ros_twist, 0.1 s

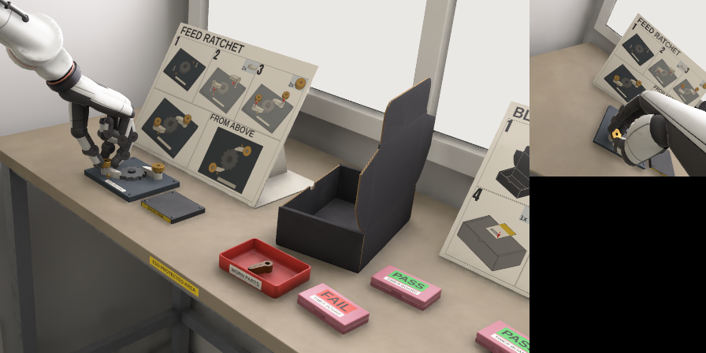R 689 15 48, 1 1 -100, 99 -10 1, 8, tips 14 59 173, 37 84 179, 8 93 180, -14 60 80, -31 59 72. Camera -79 -1116 625, 68 61 -41, 69 -72 7

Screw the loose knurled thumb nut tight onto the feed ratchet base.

twist: {linear: {x: 0.003, y: 0.011, z: 0.003}, angular: {x: 0.00, y: 0.00, z: -0.13}}
gripper: {position: 0.000}
thumb: {thumb_x: 0.000, thumb_y: 0.000, thumb_z: 0.000}
index: {index_x: 0.000, index_y: 0.000, index_z: 0.000}
middle: {middle_x: 0.000, middle_y: 0.000, middle_z: 0.000}
ring: {ring_x: 0.000, ring_y: 0.000, ring_z: 0.000}
little: {little_x: 0.000, little_y: 0.000, little_z: 0.000}
